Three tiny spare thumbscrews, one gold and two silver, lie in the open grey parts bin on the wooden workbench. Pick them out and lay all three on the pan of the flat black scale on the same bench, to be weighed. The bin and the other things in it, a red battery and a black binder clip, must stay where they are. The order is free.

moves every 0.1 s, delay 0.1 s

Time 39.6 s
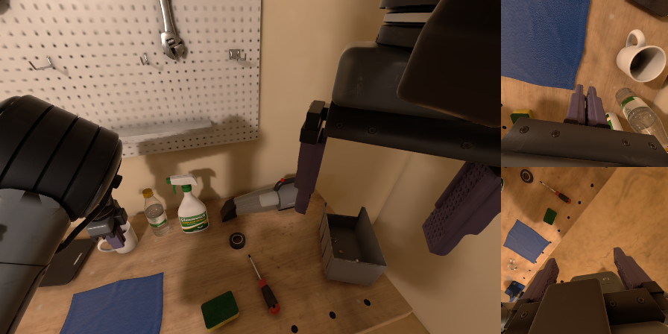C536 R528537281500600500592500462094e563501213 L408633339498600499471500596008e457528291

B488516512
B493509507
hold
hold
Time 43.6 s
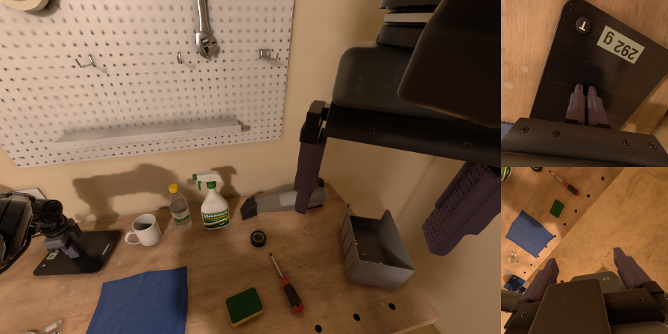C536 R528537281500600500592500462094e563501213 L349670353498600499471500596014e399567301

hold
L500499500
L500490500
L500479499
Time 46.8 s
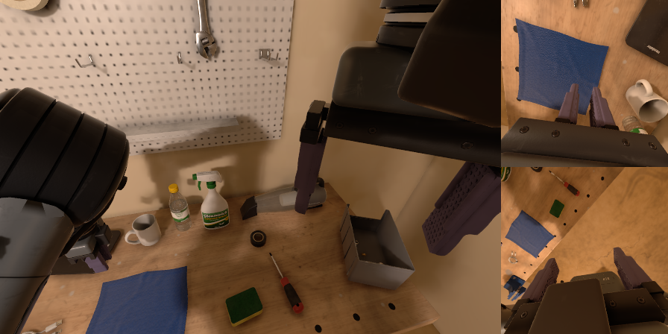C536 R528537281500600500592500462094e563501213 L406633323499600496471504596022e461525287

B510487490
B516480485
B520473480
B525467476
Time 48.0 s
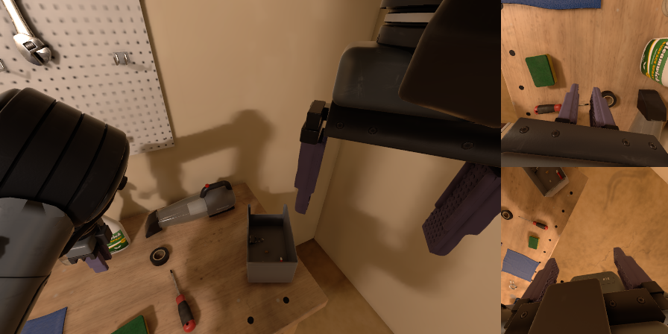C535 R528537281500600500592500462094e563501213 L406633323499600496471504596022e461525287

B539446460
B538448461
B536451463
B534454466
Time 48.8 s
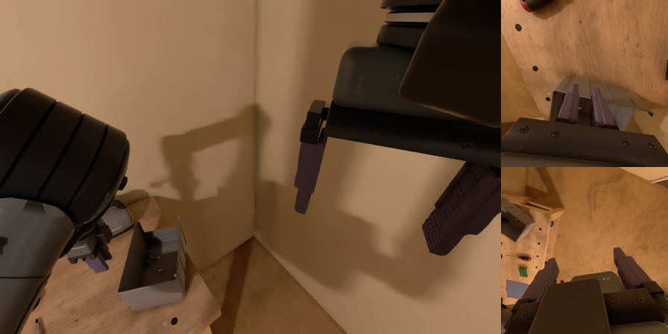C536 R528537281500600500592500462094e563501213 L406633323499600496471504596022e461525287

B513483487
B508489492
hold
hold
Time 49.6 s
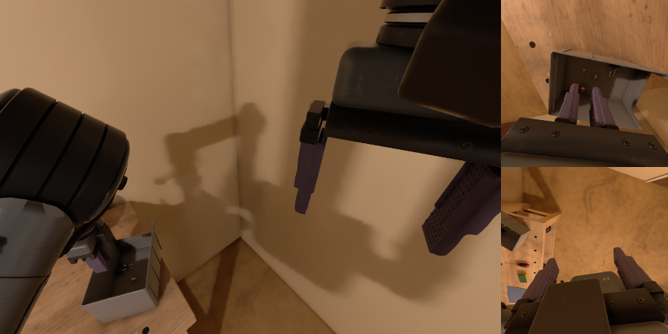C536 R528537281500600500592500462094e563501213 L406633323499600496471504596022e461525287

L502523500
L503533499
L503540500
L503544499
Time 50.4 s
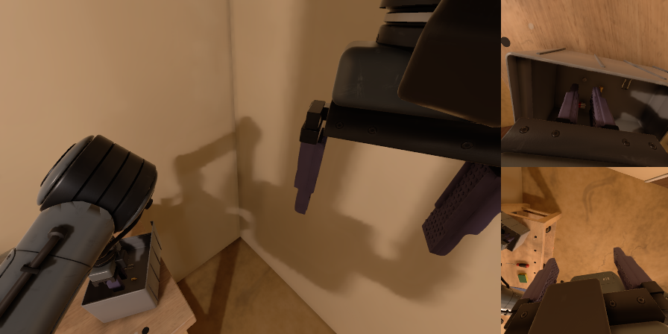C536 R528537281500600500592500462094e563501213 L408661323499600496471504596022e459543299

L500521499
L500515500
L500512500
hold
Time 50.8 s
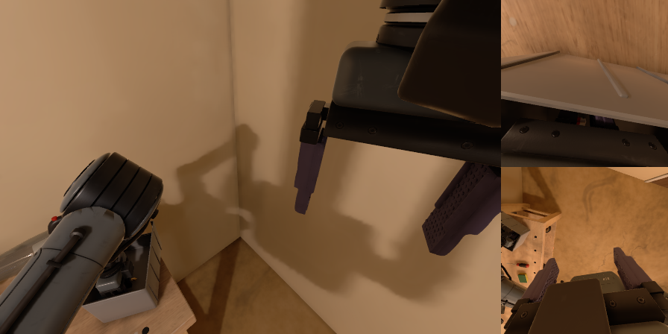C536 R528537281500600500592500462094e563501213 L408672322499600496471504596022e458550302

L500502499
hold
L500500499500500499478
hold
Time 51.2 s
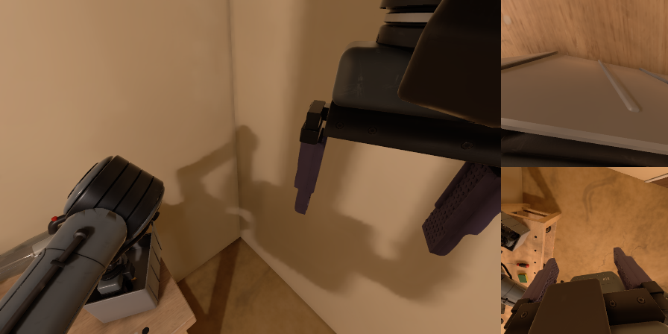C536 R528537281500600500592500462094e563501213 L408673322499600496471503596022e457551303

hold
hold
hold
hold
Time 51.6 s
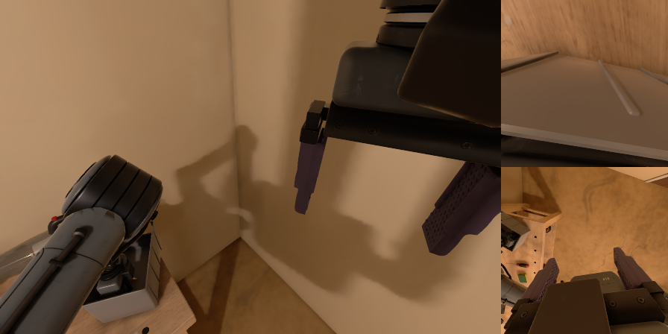C536 R528537281500600500592500462094e563501213 L408673322500600496471504596008e457551303

L500498501
L500489501
L500477501
L500466502e505473488
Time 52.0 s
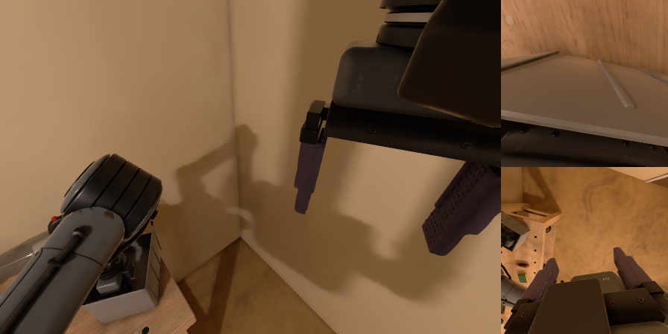C536 R528537281500600500592500462094e563501213 L408671322500600496471504596008e457550302

L501458502e505470485
L501454502e506469482
L500453501e505470481
L500454502e504472481
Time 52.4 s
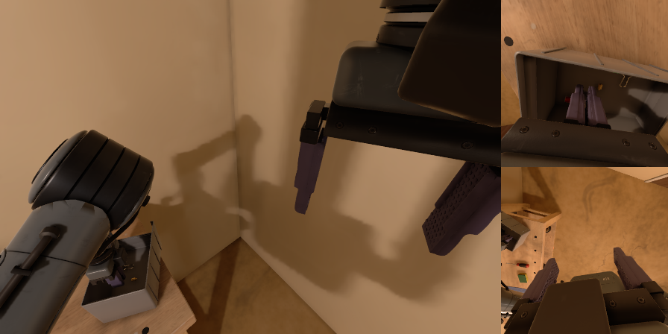C536 R528537281500600500592500462094e563501213 L408653323500600496471503596008e460537296

L500458502e504476482
L500468501e502482486
L500479501e501488491
L500490501e501495496
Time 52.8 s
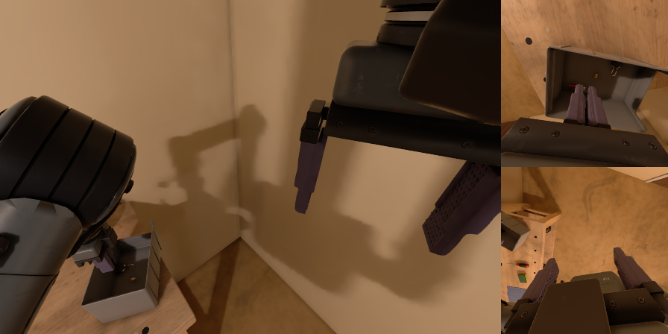C536 R528537281500600500592500462094e563501213 L408635324500600496471504596008e461526288

L500497500e500499499
hold
hold
B499502501
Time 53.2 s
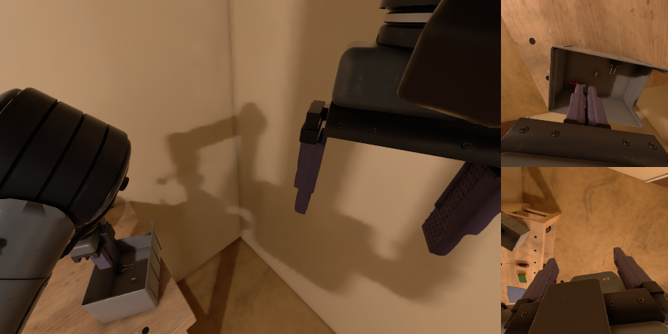C536 R528537281500600500592500462094e563501213 L408633324500600496471504596008e461525287

B495506505
B489513510
B484520515
B479526520
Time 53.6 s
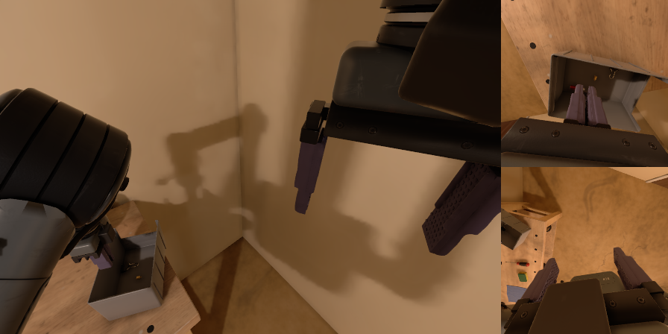C536 R528537281500600500592500462094e561501213 L408633324500600496471504596008e459525286

B474532524
B470537528
B466541532
B462544535
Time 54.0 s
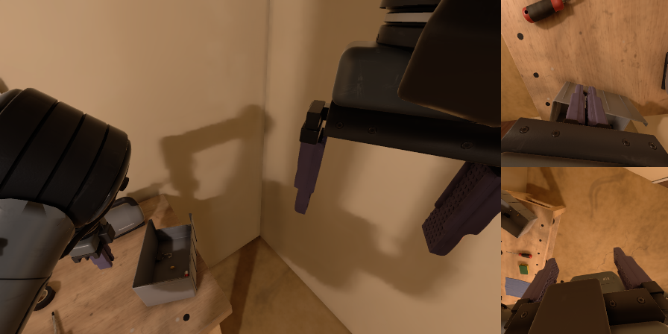C536 R528537281500600500592500462094e563501213 L408633324500600496471504596008e461525287

B459548537
B458550539
B457551540
B456552540
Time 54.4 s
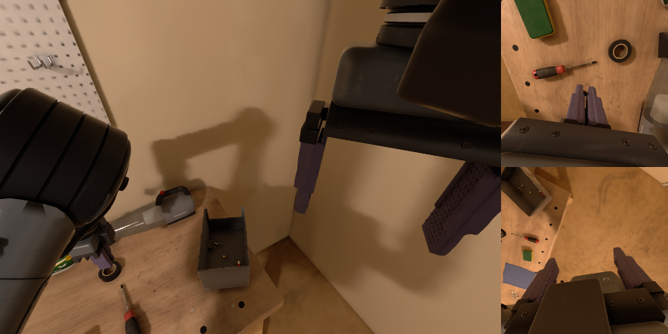C535 R528537281500600500592500462094e559501213 L408633324500600496471504596008e456525285

B455552540
B456551540
B458549539
B461547537
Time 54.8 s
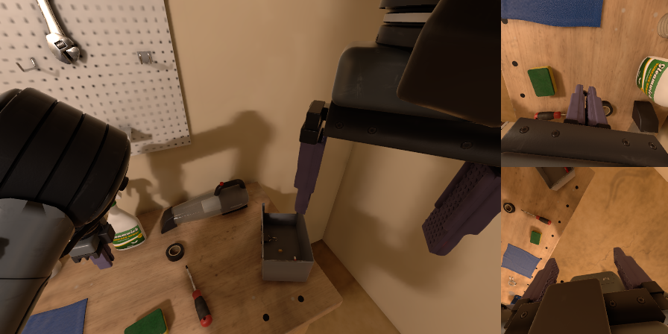C536 R528537281500600500592500462094e563501213 L408633324500600496471504596008e461525287

B464543533
B468539530
B472534527
B476529523
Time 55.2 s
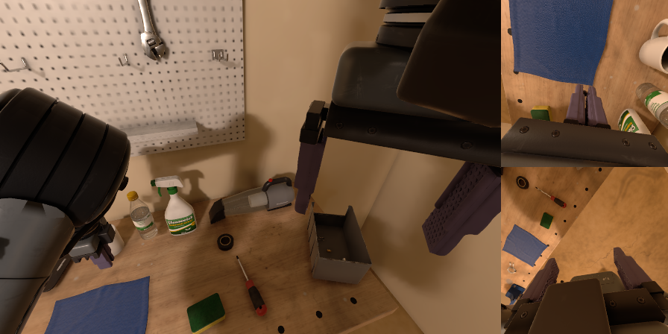C536 R528537281500600500592500462094e563501213 L408633324500600496471504596008e461525287

B481524518
B486517513
B491511508
hold
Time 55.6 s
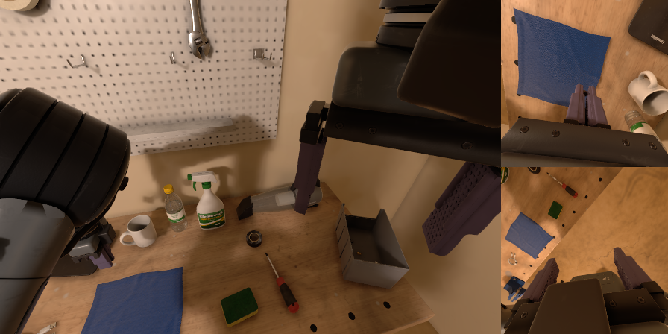C536 R528537281500600500592500462094e563501213 L408633324500600496471504596008e461525287

L500500501500500501500
hold
L500500500
hold
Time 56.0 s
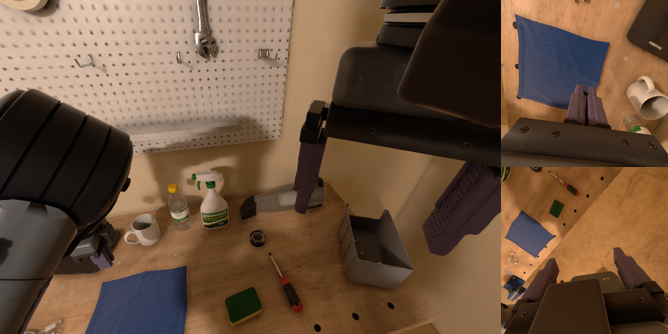C536 R528537281500600500592500462094e563501213 L408633324499600496471504596008e462525287

hold
L489500504
L477500509
L465501514
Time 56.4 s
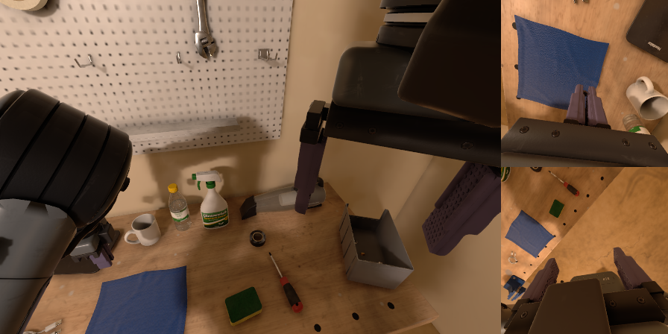C536 R528537281500600500592500462094e563501213 L406633325499600496471504596008e461526288

L457503517
L452505518
L451507519
L452511519
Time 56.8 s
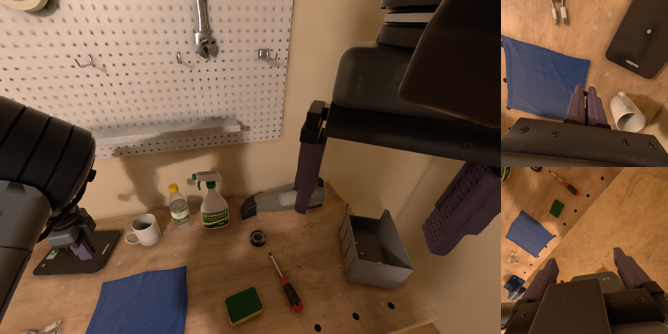C536 R528537281500600500592500462094e563501213 L388634331499600495471504596008e444530295

L454516518
L459523519
L464528520
L473534520
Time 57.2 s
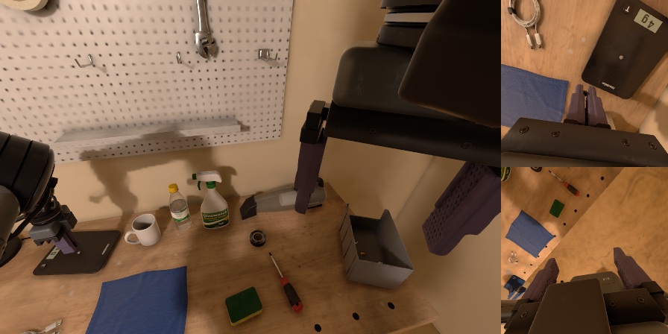C536 R528537281500600500592500462094e563501213 L368641339499600495471504596008e424539300

L482539520
L490540519
L495538517
L499531513
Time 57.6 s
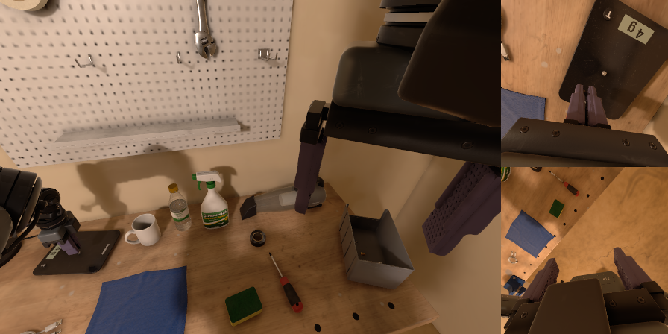C536 R528537281500600500592500462094e563501213 L358657348499600495471504596008e410554302

L500523508
L501516504
L501512501
hold
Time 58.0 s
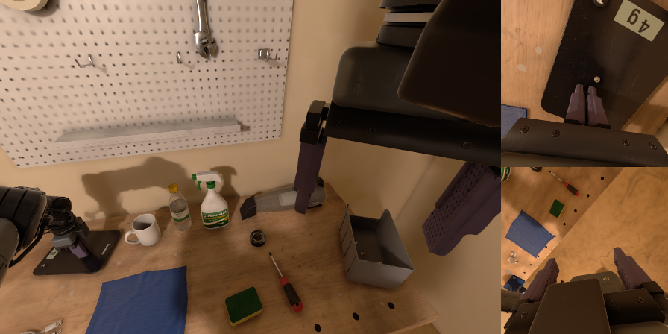C536 R528537281500600500592500462094e563501213 L358668351499600496471504596008e406564303

L500502500
hold
hold
L501500500500500500514
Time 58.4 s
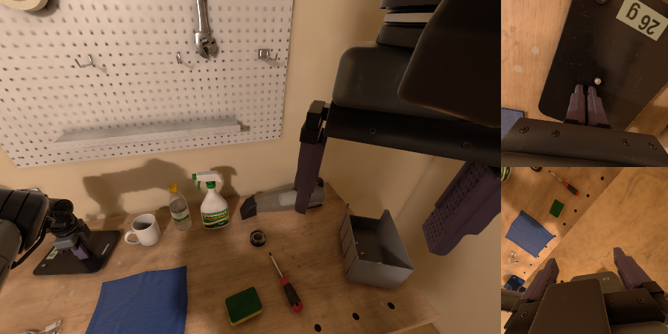C536 R528537281500600500592500462094e563501213 L358670352499600496471504596008e406565303

hold
hold
hold
hold
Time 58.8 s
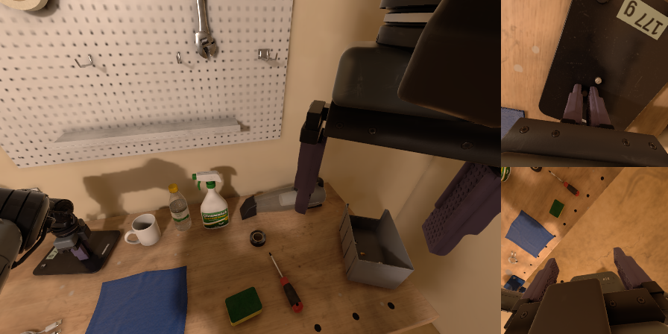C536 R528537281500600500592500462094e563501213 L358670351499600496471504596021e406564303

hold
L500499500
L500489500
L500478498
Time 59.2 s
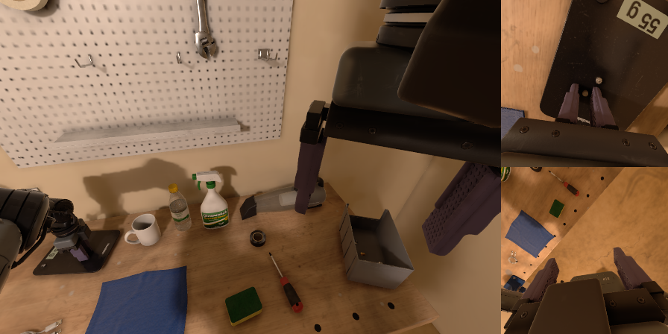C536 R528537281500600500592500462094e563501213 L358669351499600496471504596022e406563303

L502467491
L505460483
L512458480
L520460479
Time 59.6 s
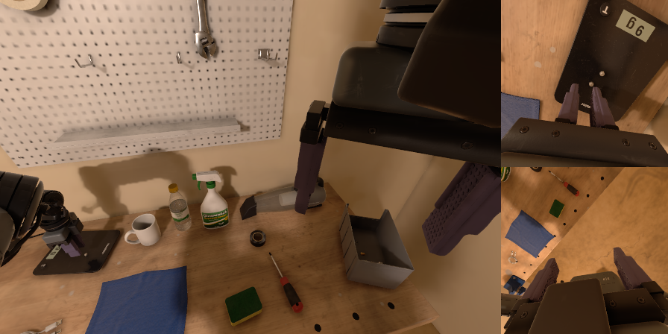C536 R528537281500600500592500462094e563501213 L359656348499600497471503596022e411553302

L529465482
L537470485500500500500
L543476488
L546481489500500501500
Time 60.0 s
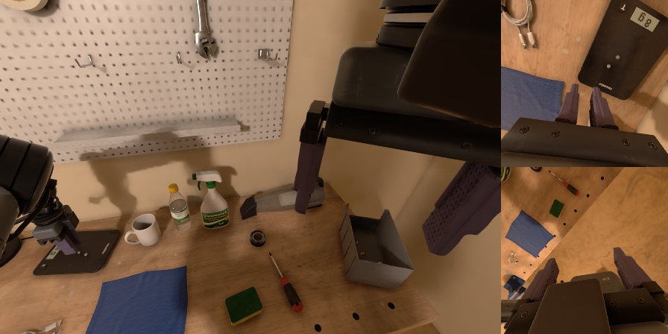C536 R528537281500600500592500462094e563501213 L371640340499600497471502596022e427537299

L549487489
L549491489500500500500
L547495490500500500500
L543497491
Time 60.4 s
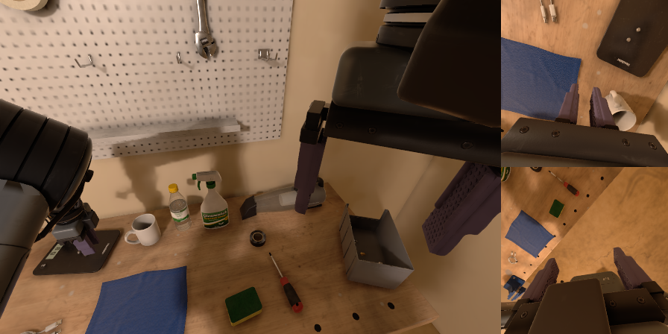C536 R528537281500600500592500462094e563501213 L392634335498600498471501596022e447529294

L532499493500500500500
L521500495
L511500497500500500500
hold
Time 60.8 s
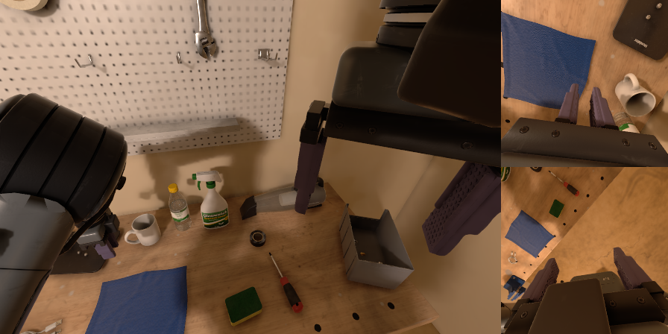C536 R528537281500600500592500462094e563501213 L407633332497600499471500596022e460527289

hold
hold
B501498499
B505494495
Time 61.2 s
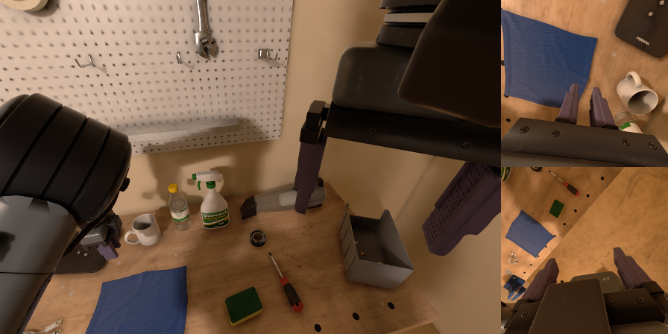C536 R528537281500600500592500462094e563501213 L407633332497600499471500596022e461527289

B510487490
B515480485
B520473481
B525467477
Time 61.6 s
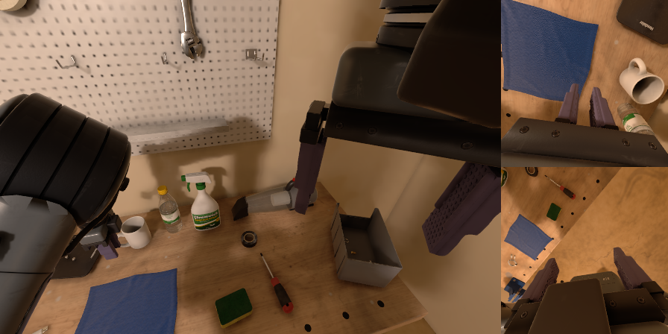C536 R528537281500600500592500462094e565501213 L407633332497600499471500596022e463527289

B529462473
B531458469
B534453466
B537449463
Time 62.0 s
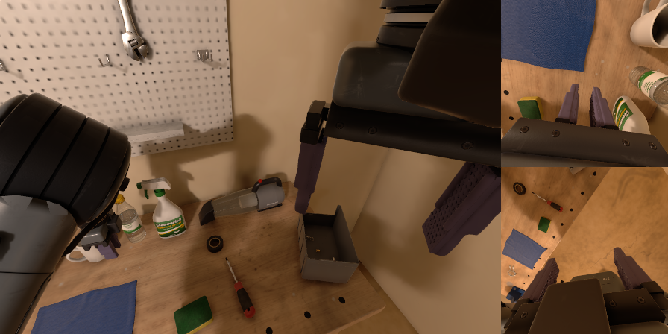C536 R528537281500600500592500462094e567501213 L407633332497600499471500596022e465527290

B538447462
L500500500 B539446461
L500500500 B540445460
B540445460
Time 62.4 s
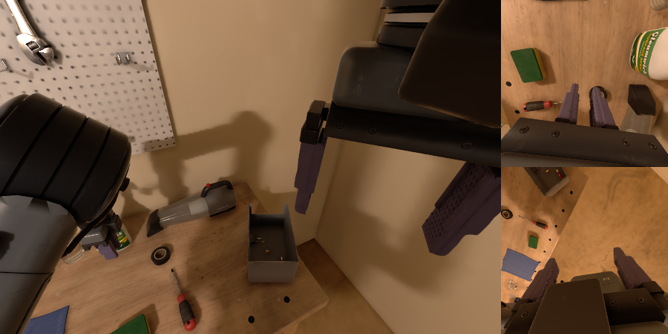C536 R528537281500600500592500462094e567501213 L407633332497600499471500596022e465527290

B540445460
B539447462
B537450464
B534453466
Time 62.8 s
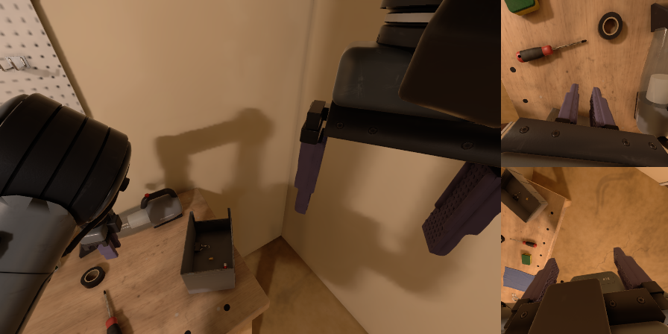C535 R528537281500600500592500462094e563501213 L408633332497600499471500596022e460527289

B531458469
B527463473
B523468477
B519474481
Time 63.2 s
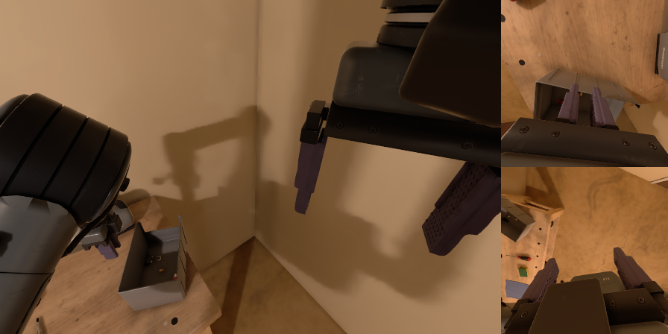C535 R528537281500600500592500462094e563501213 L408633332497600499471500596022e460527289

B515481485
B510488491
B505494496
hold
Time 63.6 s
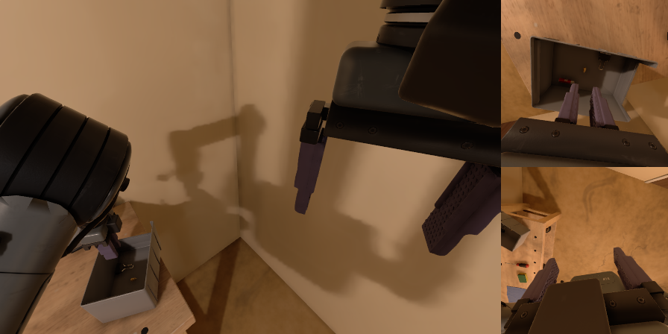C535 R528537281500600500592500462094e563501213 L408633332497600499471500596022e460527289

hold
hold
hold
L500511500
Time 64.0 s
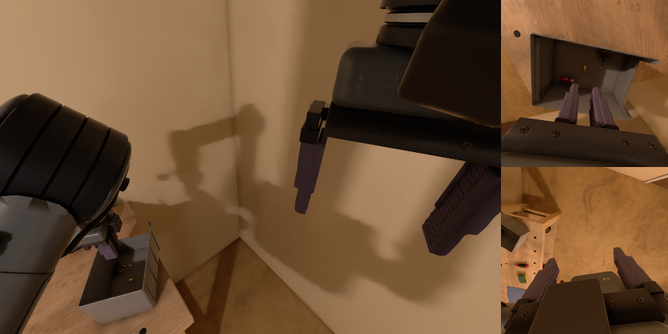C536 R528537281500600500592500462094e563501213 L407633332497600499471500596022e460527289

L499523500
L499534499
L499540500
L500544500
